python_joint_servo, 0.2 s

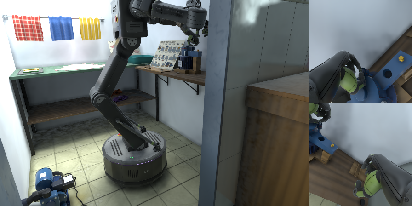R joints 63 50 -54 123 52 -89 52, 473 -184 1036, 1 0 -100, 99 13 1, 23, tips 17 21 106, 17 73 107, 6 44 74, -10 40 66, -21 39 60. L joints 90 29 -99 92 55 -64 68, 582 86 969, 0 1 -100, -100 9 0, 2, tips 18 -34 106, 18 -59 107, 7 -44 67, -9 -40 59, -21 -40 54. Torso joints 456. Base. Camera -329 -1296 1027, 35 88 -32, 93 -38 -3
right.servo_j([1.102, 0.881, -0.936, 2.143, 0.912, -1.562, 0.907])
right.gripper.move(0.023)
right.move_thumb(0.017, 0.021, 0.106)
right.move_index(0.017, 0.073, 0.107)
right.move_middle(0.006, 0.044, 0.074)
right.move_ring(-0.010, 0.040, 0.066)
right.move_little(-0.021, 0.039, 0.060)
left.servo_j([1.578, 0.510, -1.736, 1.608, 0.962, -1.116, 1.194])
left.gripper.move(0.002)
left.move_thumb(0.018, -0.034, 0.106)
left.move_index(0.018, -0.059, 0.107)
left.move_middle(0.007, -0.044, 0.067)
left.move_ring(-0.009, -0.040, 0.059)
left.move_little(-0.021, -0.040, 0.054)
torso.move(0.456)
base.move(0.000, 0.000, 0.000)

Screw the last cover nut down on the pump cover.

right.servo_j([1.102, 0.881, -0.936, 2.143, 0.913, -1.562, 0.907])
right.gripper.move(0.024)
right.move_thumb(0.017, 0.020, 0.106)
right.move_index(0.017, 0.074, 0.108)
left.servo_j([1.574, 0.381, -1.734, 1.544, 0.921, -1.415, 1.631])
left.gripper.move(0.009)
left.move_thumb(0.017, -0.030, 0.107)
left.move_index(0.018, -0.062, 0.107)
left.move_middle(0.007, -0.044, 0.068)
left.move_ring(-0.009, -0.040, 0.061)
